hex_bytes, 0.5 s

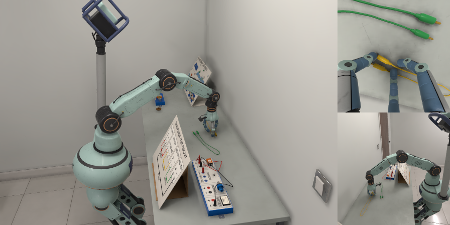R 232 1035 1681, 0 100 0, -6 0 100, 40, tips 0 -50 147, 15 8 146, -15 8 147. Base. Camera 1054, -2 47 88, 100 4 0

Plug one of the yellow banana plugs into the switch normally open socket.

8027FD81D800800800B5C800800800800800800800800800800800800
